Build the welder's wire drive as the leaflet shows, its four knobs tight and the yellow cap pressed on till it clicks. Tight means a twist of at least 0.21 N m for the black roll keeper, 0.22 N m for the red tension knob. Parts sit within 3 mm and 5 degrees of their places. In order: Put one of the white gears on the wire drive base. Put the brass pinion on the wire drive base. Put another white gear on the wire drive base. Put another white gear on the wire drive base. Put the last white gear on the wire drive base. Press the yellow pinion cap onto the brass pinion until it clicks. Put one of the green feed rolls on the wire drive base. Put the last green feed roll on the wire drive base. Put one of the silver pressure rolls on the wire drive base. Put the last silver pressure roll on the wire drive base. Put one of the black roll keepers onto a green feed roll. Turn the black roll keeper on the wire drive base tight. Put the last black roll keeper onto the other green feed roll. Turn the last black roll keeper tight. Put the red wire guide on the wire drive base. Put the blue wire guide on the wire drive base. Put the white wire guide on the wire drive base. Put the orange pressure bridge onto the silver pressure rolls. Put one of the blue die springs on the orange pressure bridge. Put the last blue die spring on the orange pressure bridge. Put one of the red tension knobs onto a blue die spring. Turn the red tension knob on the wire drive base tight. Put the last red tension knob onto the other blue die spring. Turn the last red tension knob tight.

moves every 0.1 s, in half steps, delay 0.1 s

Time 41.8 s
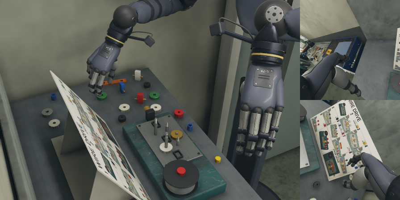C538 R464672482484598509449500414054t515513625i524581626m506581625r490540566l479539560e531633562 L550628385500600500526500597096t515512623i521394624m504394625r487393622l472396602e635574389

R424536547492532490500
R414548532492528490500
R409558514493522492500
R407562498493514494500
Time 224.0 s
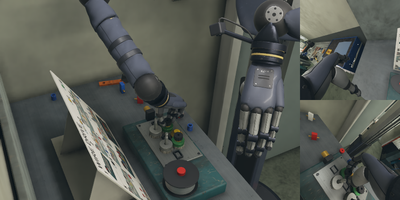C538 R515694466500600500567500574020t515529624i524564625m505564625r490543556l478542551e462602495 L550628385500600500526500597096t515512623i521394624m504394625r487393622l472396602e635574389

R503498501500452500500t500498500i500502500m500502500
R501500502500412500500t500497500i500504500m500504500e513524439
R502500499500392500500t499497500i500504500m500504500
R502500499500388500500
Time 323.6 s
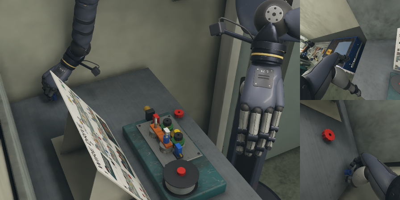C538 R411713521466591523444500417010t515529624i515564626m506543574r490541565l478539559e463595517 L550628385500600500526500597096t515512623i521394624m504394625r487393622l472396602e635575389

Rt500505500i501495500
Rt500501500i500499500
Rt500504499i501495498m500500499r500500499
Rt500508497i501491496m500500497r500500497l501500497
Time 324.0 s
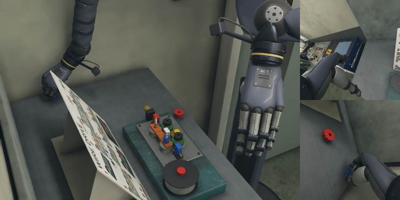C538 R411713521466591523444500417007t515530625i516561626m506544574r490540566l478539559e463595518 L550628385500600500526500597096t515512623i521394624m504394625r487393622l472396602e635575389

Rt501509497i501492497
Rt501510498i501492498m500500497r500500497
Rm500500497r500500497l501501498
Rt501509498m500500497l501501498
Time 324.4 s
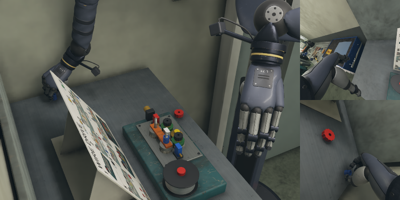C538 R411713521466591523444500417006t515531624i516560625m506544571r490540563l479539557e463595517 L550628385500600500526500597096t515512623i521394624m504394625r487393622l472396602e635575389

Rm500500497r500500497l500500498
R500496500m500500497l500500498
R500480500m500500497r500501497l500500498
R502462499
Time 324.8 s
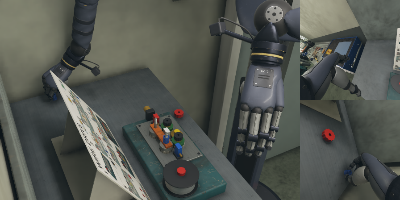C538 R411713521466591523444500417006t515531624i516560626m507544568r490540560l479540554e463595518 L550628385500600500526500597096t515512623i521394624m504394625r487393622l472396602e635575389

R509450496499498498500m500500497r500501498l500501498
R521446487499492498500
R542444475500482500500
R561446463500474500500m500501498r499501499l500501499
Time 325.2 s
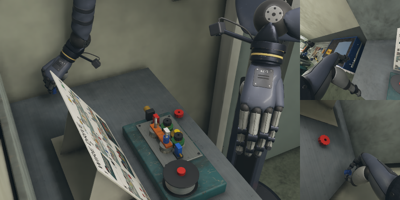C538 R412705521466591522445500416006t515532624i516560626m507544565r490541557l478541552e462584521 L550628385500600500526500597096t515512623i521394624m504394625r487393622l472396602e635575389

R575452455500468500500e512436525
R583458450499464498500e515444526
R586462447499462498500
R587466448499462498500
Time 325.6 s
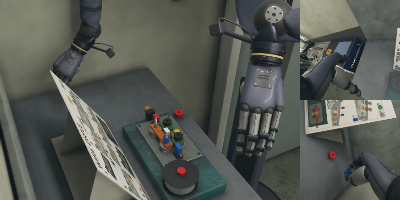C538 R428693511462591514466500406006t515532624i516560626m507545562r490542556l478542551e465570526 L550628385500600500526500597096t515512623i521394624m504394625r487393622l472396602e635575389

R586470447497462499500
R585472447500462500500
R585474449500462500500
R587474448499462498500
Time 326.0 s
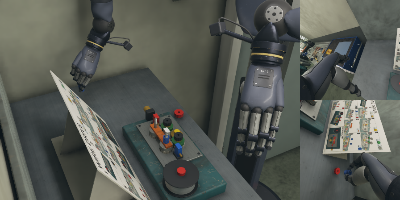C538 R446686499459591503492500400006t515532624i516560626m507545562r490542556l478542551e467563529 L550628385500600500526500597096t515512623i521394624m504394625r487393622l472396602e635575389

R586476447499462498500
R585478449499464498500e505484507
R585480449499464498500e505492507
R585480447500462500500
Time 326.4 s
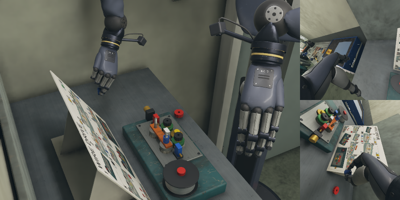C538 R464681488460591492520500402006t515532624i516560626m507545562r490542556l478542551e468558529 L550628385500600500526500597096t515512623i521394624m504394625r487393622l472396602e635574389

R585480447500462500500
R585482447499462498500
R585486447499464498500
R583490448499464498500
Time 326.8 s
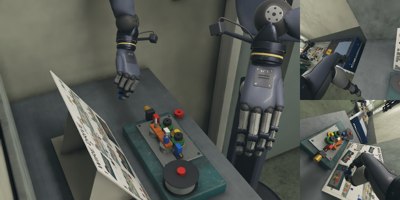C538 R482677477464591482546500411006t515532624i516560626m507545562r490542556l478542551e468558529 L550628385500600500526500597096t515512623i521394624m504394625r487393622l472396602e635574389

R579494450499464498500
R574500454500468500500
R562512461500474500500
R547520471499480498500
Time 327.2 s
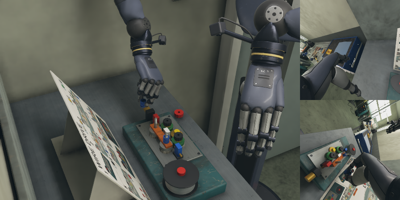C538 R500675466470591473567500426006t515532624i516560626m507545562r490542556l478542551e466563525 L550628385500600500526500597096t515512623i521394624m504394625r487393622l472396602e635574389

R529522482499486498500
R514522492
R504514499
hold
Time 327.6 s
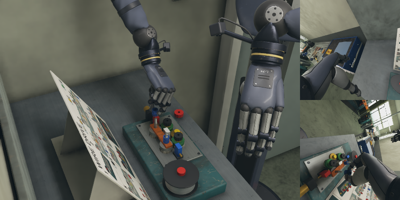C538 R507680461473592470574500433006t515532624i516560626m507545562r490542556l478542551e463572522 L550628385500600500526500597096t515512623i521394624m504394625r487393622l472396602e635574389

hold
hold
R502502499
R505504502
R505506502
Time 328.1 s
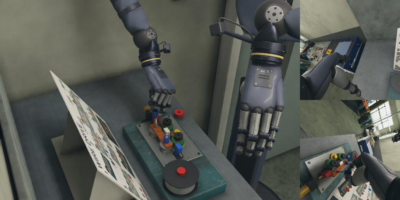C538 R507681461473592470574500433006t515532624i516560626m507545562r490542556l478542551e463573522 L550628385500600500526500597096t515512623i521394624m504394625r487393622l472396602e635575389

R503508501
R500512500
R501512502
R501510502
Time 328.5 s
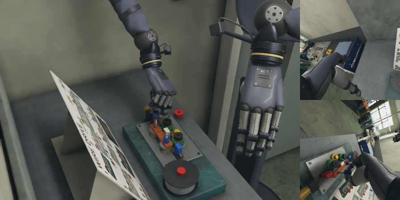C538 R507683462473592470574500433006t515532624i516560626m507545562r490542556l478542551e463575521 L550628385500600500526500597096t515512623i521394624m504394625r487393622l472396602e635575389

R502510499
R502512499
R500512500
R500510500
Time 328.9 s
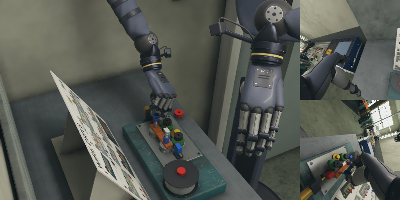C538 R508685462473592470574500433006t515532624i516560626m507545562r490542556l478542551e462577521 L550628385500600500526500597096t515512623i521394624m504394625r487393622l472396602e635575389

R500510500
R500510500
R500510500
R500512500
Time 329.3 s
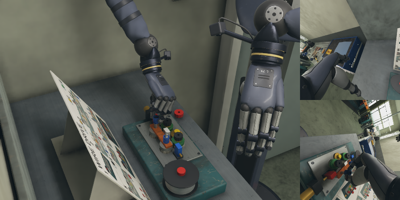C538 R507687462473592470574500433006t515532624i516560626m507545562r490542556l478542551e462579520 L550628385500600500526500597096t515512623i521394624m504394625r487393622l472396602e635575389

R500512500
R500510500
R500510500
R500510500
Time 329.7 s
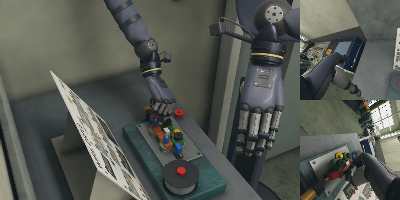C538 R507690462473592470574500433006t515532624i516560626m507545562r490542556l478542551e462582520 L550628385500600500526500597096t515512623i521394624m504394625r487393622l472396602e635574389

R500512500
R500510500t501504499i501495499
Rt499500500i500499500
Rt500499500i500501500
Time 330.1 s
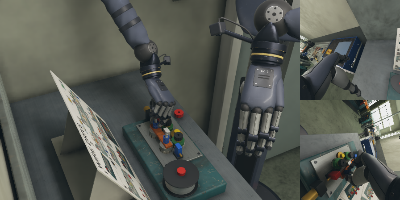C538 R507692462473592470574500433006t515531624i516560626m507545562r490542556l478542551e462584519 L550628385500600500526500597096t515512623i521394624m504394625r487393622l472396602e635575389

Rt500497500i500503500
Rt500496500i499504500
Rt500495500i499506500m500500502r500499502l500499501
Rt500498500m500497504r501497503l501498505
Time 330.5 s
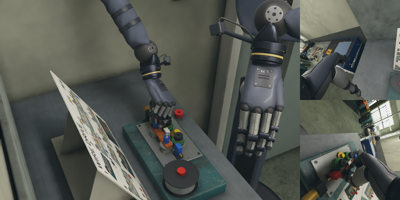C538 R507692462473592470574500433011t515528625i515563626m507545562r490542556l478542551e462584519 L550628385500600500526500597096t515512623i521394624m504394625r487393622l472396602e635575389

Rm500500506r500499506l500499503
Rm500498506l501499505
Ri500499500m499500507r500499503l501499504
Rr500500502
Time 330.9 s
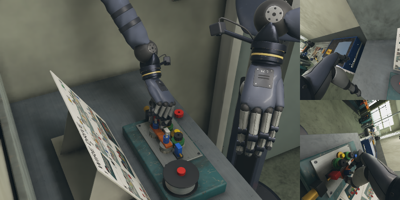C538 R507692462473592470574500433015t515526625i515568626m507544568r490540562l478540555e462584519 L550628385500600500526500597096t515512623i521394624m504394625r487393622l472396602e635575389

Rr500500502l500499502
Rm500501502r500500502
Rr500500502l500500501
hold
R503490501
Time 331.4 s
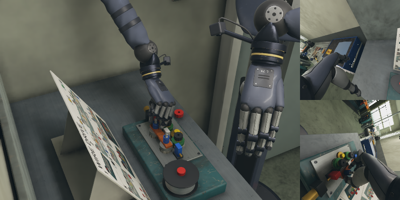C538 R507692462473592470574500433014t515526625i515567626m506543574r490540565l478539559e462584519 L550628385500600500526500597096t515512623i521394624m504394625r487393622l472396602e635575389

R503474501
R500466500
R500470500
R502480499
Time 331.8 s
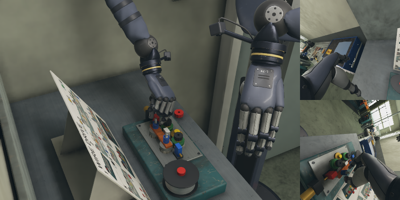C538 R507687462473592470574500433014t515526625i515567626m506544574r490540566l478539559e462580520 L550628385500600500526500597096t515512623i521394624m504394625r487393622l472396602e635574389

R502490499
hold
hold
hold
Rt500496501i500506501m500500505
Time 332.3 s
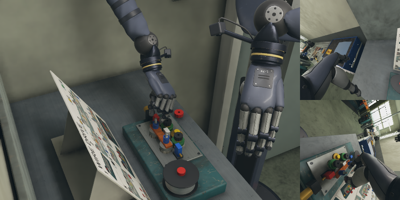C538 R507685462473592470574500433014t515526625i515567626m506544574r490540566l478539559e462577520 L550628385500600500526500597096t515512623i521394624m504394625r487393622l472396602e635575389

Rt500485502i500518502m499504522
Rt500472501i506530500m498526543
Rt500468498i505528498m497549545
Rt500476496i508520496m501550527
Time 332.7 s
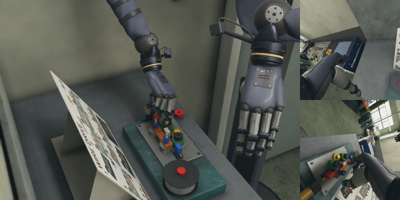C538 R508685462473592470574500433053t515505627i518591627m504556609r490540566l478539559e462577520 L550628385500600500526500597096t515512623i521394624m504394625r487393622l472396602e635574389

Rm502539508
Rm502520500
hold
hold
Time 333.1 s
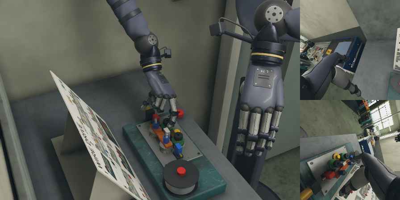C538 R507685462473592470574500433096t515488623i523601626m506603626r490540566l478539559e462577520 L550628385500600500526500597096t515512623i521394624m504394625r487393622l472396602e635575389

hold
R500482504t500512502i500496500m500494500
R498462512502502499500t500517502i500491500m500488500
R493450531503504497500t500515501e514434525
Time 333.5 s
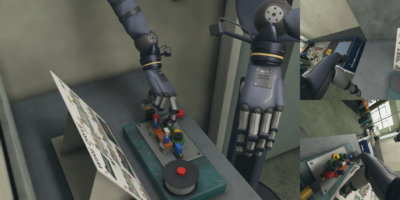C538 R507683462473592470574500433091t515494624i523597627m506603626r490540566l478539559e462576521 L550628385500600500526500597096t515512623i521394624m504394625r487393622l472396602e635575389

R485450549506508493500t500510499m501489499e522420534
R468460560509512490500t500510500i500494499m501489500e531420540
R455474567511514489500t500506500i500491500m500488500e532428532
R438488567511516489500t500506500i500490500m500489500e522438502
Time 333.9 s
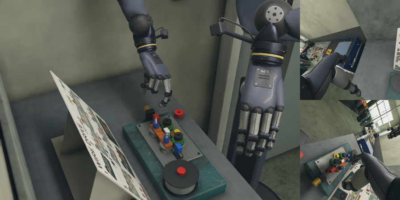C538 R502674473476594476570499428063t515510624i523589626m507588625r490540566l478539559e467560527 L550628385500600500526500597096t515512623i521394624m504394625r487393622l472396602e635574389

R425498562512516487500i500496500m500495500e509448473
R416508555511516485500t500503500i500496500m500497500e497466460
R408516545512516487500t500501500i500499500e490488452
R402524541510514487500t500505499i500497499m500496499r500501498l501500498e484508459
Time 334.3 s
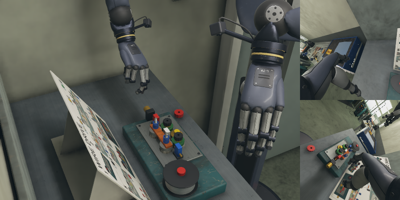C538 R486674486483598486561499421052t515514624i523581626m506580625r490540566l478539559e469549524 L550628385500600500526500597096t515512623i521394624m504394625r487393622l472396602e635574389

R399530533508514488500t500501500i500500499m500499500r500500501l501500500
R399536527506512489500t500505500i500497500m500497500r500500499l500500499
R399542522507512491500t500498500i500499500m500501500r500500501l500500501
R400546518507512491500t500498500m500501500r500500501
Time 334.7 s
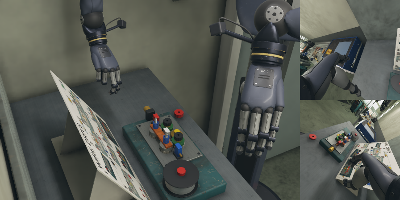C538 R468680492490599493554499416047t515517624i523580625m506578625r490540565l479539559e466554517 L550628385500600500526500597096t515512623i521394624m504394625r487393622l472396602e635574389

R402550513505510491500
R407554509506510493500
R412558507504508494500
R427558505503506497500
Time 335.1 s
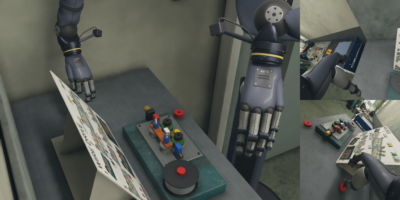C538 R445692495497600498547500412048t515515624i523578625m506578625r490540566l479539559e462569517 L550628385500600500526500597096t515512623i521394624m504394625r487393622l472396602e635574389

R443554503503506497500
R461544500
R480534499
R493522498
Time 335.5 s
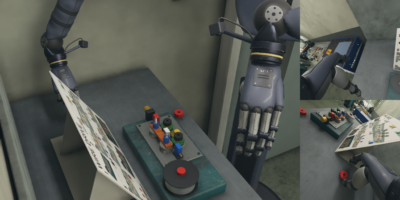C538 R434703496500600500544499410048t515515624i523578625m506578625r490540566l479539559e462588520 L550628385500600500526500597096t515512623i521394624m504394625r487393622l472396602e635574389

hold
hold
hold
hold
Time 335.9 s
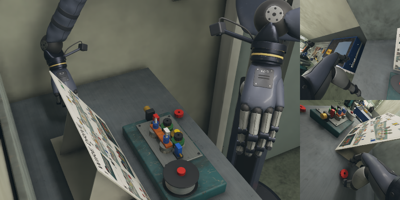C538 R434704496500600500544500410048t515515624i523578625m506578625r490540566l479539559e463592520 L550628385500600500526500597096t515512623i521394624m504394625r487393622l472396602e635574389

R498512501500502500500t500502500i500499500m500499500
R498524501t500508499i500497500m500496499r500500499l500500499
R501532502t500503500i500499500m500499500r500500499l501500500
R499530503t500508499i500496500m500496499r500501498l500500498
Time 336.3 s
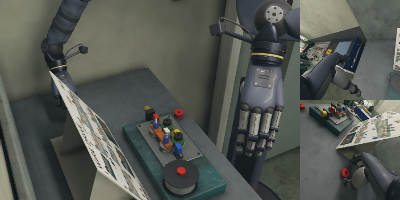C538 R433708496500600500544500410042t515519624i523577625m506576625r490540566l479539559e464595520 L550628385500600500526500597096t515512623i521394624m504394625r487393622l472396602e635574389

R501524502t500499500i501500500m500501500r500500501l500500501
R500516500t500505500i500497500m500497500r500501500l500500499
R500508500t500498501i500498500m500498501r500500501l500500501
Rt500504500m500498500
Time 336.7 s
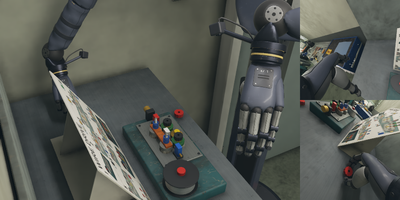C538 R433713496500600500544500410037t515522624i524575625m506575625r490541565l479539559e465601520 L550628385500600500526500597096t515512623i521394624m504394625r487393622l472396602e635574389

Rt500498500m500499500
Rt500503500i500497500m500496500
Rt500503500i500496500
Ri500496500m500496500
Rt500503500i500496500m500495500
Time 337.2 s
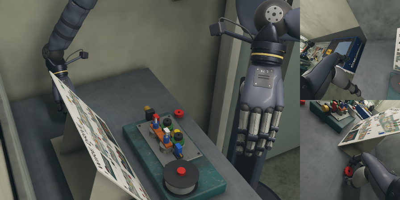C538 R433713496500600500544500410032t515524624i523571625m506570625r490540566l478539559e465602520 L550628385500600500526500597096t515512623i521394624m504394625r487393622l472396602e635574389

Rt500498500i500501500
Rt500503500i500499500m500499500
Rt501511498i500496499m500498499r500500498l501500498
Rt501517496i499493499m500496498r500500497
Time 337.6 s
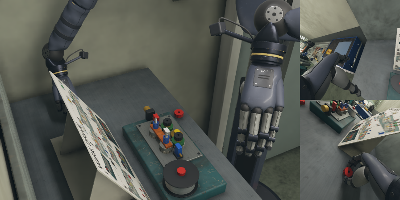C538 R433713496500600500544500410030t515523624i523570625m506568625r490540566l478539559e465602520 L550628385500600500526500597096t515512623i521394624m504394625r487393622l472396602e635574389

Rt501511497i499495499l501501497
R502500499t500511498i499493499m500493498r500500497
Rr500500497l501500498
Rt501512497r500500497l500500498
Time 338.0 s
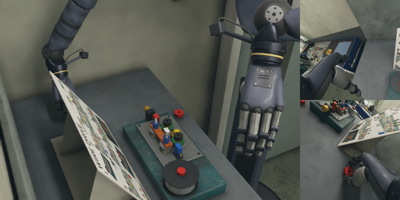C538 R433713496500600500544500410027t515527624i523569625m506568625r490540563l479540556e465602520 L550628385500600500526500597096t515512623i521394624m504394625r487393622l472396602e635574389

Rr500500497l500500498
R500498500t501514496l500500498
R500482500i499493498r500501497l500501498
R503464501l500501498
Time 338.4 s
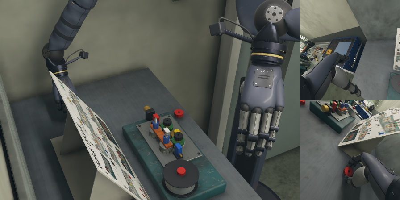C538 R434713496500600500544500410027t515526624i523569626m507568625r490540560l479540554e465601520 L550628385500600500526500597096t515512623i521394624m504394625r487393622l472396602e635574389

R512450502500496500500l500501498
R526444505500490500500t501514496m499493497r499501499
R545444504500482500500t501515496i499492498l500501499
R563448501502472499500r499501499
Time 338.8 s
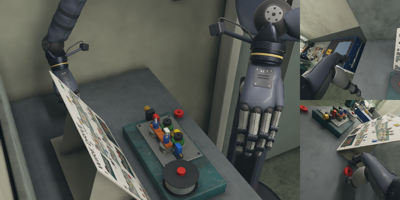C538 R436703497499600500547500412027t515526624i523569625m506568625r490541557l478541551e463589520 L550628385500600500526500597096t515512623i521394624m504394625r487393622l472396602e635574389

R572456491501466497500t501516496r500501499
R572462480499464498500m500493498
R567468469499462498500
R562472461499462498500
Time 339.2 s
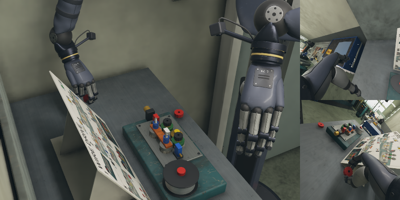C538 R450694495499600500565501424026t515527624i523569625m506567625r490542556l478542551e462574517 L550628385500600500526500597096t515512623i521394624m504394625r487393622l472396602e635574389

R556476452500462500500
R553478445500462500500
R552482435499462498500
R551484426499462498500
